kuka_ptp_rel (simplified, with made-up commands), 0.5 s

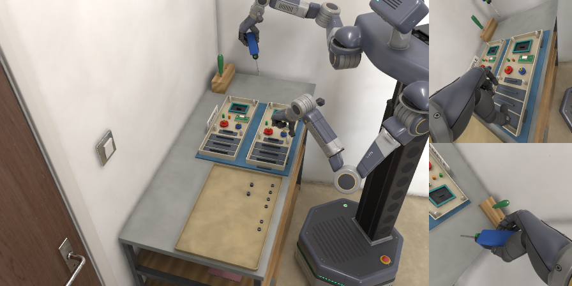R joints 102 98 -75 72 86 -85 -10, 299 -664 274, -32 -4 -94, 87 -40 -28, 35, tips 15 20 124, 22 70 126, 4 70 125, -13 70 121, -28 68 109. L joints -4 45 -49 99 48 -88 -10, 360 -136 141, 0 0 -100, -14 99 0, 32, tips 16 -14 108, 16 -79 109, 7 -43 74, -10 -40 66, -22 -39 60. Torso joints 587. Base. Camera 980 1013 1228, -20 -72 -66, -95 31 -5

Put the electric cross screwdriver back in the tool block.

R: PTP_REL {A1 -9.48, A2 1.24, A3 -7.41, A4 -6.80, A5 -15.92, A6 8.56, A7 14.70}
R: GRIP(20.0)
L: PTP_REL {A1 0.19, A2 -0.44, A3 -0.23, A4 0.04, A5 -0.26, A6 0.30, A7 -0.22}
L: GRIP(31.9)
SET_torso({t1 2.8})
